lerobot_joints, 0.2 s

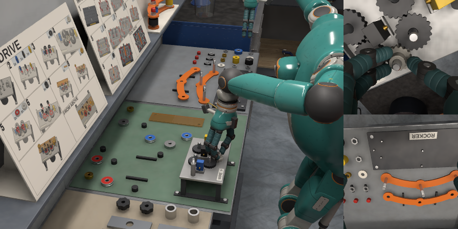R joints 81 92 -38 126 -63 105 150, 321 -296 253, 0 0 -100, -1 100 0, 126, tips 0 -75 146, 12 74 147, -12 74 147. L joints 53 106 -44 131 -86 77 -79, 336 385 107, 9 7 -99, -54 -83 -10, 17, tips 0 16 145, 12 -17 147, -12 -19 147. Torso joints 473. Base. Camera 216 1522 919, 20 -83 -52, -97 -23 0
{"right_j1.pos": 81.3, "right_j2.pos": 92.2, "right_j3.pos": -37.7, "right_j4.pos": 126.1, "right_j5.pos": -63.3, "right_j6.pos": 105.4, "right_j7.pos": 149.8, "right_grip.pos": 100, "right_thumb_x.pos": 0.0, "right_thumb_y.pos": -74.9, "right_thumb_z.pos": 145.6, "right_index_x.pos": 11.5, "right_index_y.pos": 73.6, "right_index_z.pos": 146.7, "right_middle_x.pos": -11.5, "right_middle_y.pos": 73.6, "right_middle_z.pos": 146.7, "left_j1.pos": 52.7, "left_j2.pos": 106.1, "left_j3.pos": -43.9, "left_j4.pos": 130.6, "left_j5.pos": -85.6, "left_j6.pos": 76.7, "left_j7.pos": -78.8, "left_grip.pos": 13, "left_thumb_x.pos": 0.0, "left_thumb_y.pos": 15.9, "left_thumb_z.pos": 145.1, "left_index_x.pos": 11.5, "left_index_y.pos": -17.5, "left_index_z.pos": 146.9, "left_middle_x.pos": -11.5, "left_middle_y.pos": -18.6, "left_middle_z.pos": 146.6, "t1.pos": 472.8, "forward.pos": 0.0, "left.pos": 0.0, "turn_left.pos": 0.0}

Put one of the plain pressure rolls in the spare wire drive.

{"right_j1.pos": 81.3, "right_j2.pos": 92.2, "right_j3.pos": -37.7, "right_j4.pos": 126.1, "right_j5.pos": -63.2, "right_j6.pos": 105.4, "right_j7.pos": 149.8, "right_grip.pos": 100, "right_thumb_x.pos": 0.0, "right_thumb_y.pos": -74.9, "right_thumb_z.pos": 145.6, "right_index_x.pos": 11.5, "right_index_y.pos": 73.6, "right_index_z.pos": 146.8, "right_middle_x.pos": -11.5, "right_middle_y.pos": 73.6, "right_middle_z.pos": 146.8, "left_j1.pos": 53.0, "left_j2.pos": 106.3, "left_j3.pos": -43.7, "left_j4.pos": 130.5, "left_j5.pos": -85.2, "left_j6.pos": 77.0, "left_j7.pos": -79.0, "left_grip.pos": 15, "left_thumb_x.pos": 0.0, "left_thumb_y.pos": 18.9, "left_thumb_z.pos": 145.1, "left_index_x.pos": 11.5, "left_index_y.pos": -17.6, "left_index_z.pos": 146.9, "left_middle_x.pos": -11.5, "left_middle_y.pos": -17.4, "left_middle_z.pos": 146.5, "t1.pos": 472.8, "forward.pos": 0.0, "left.pos": 0.0, "turn_left.pos": 0.0}
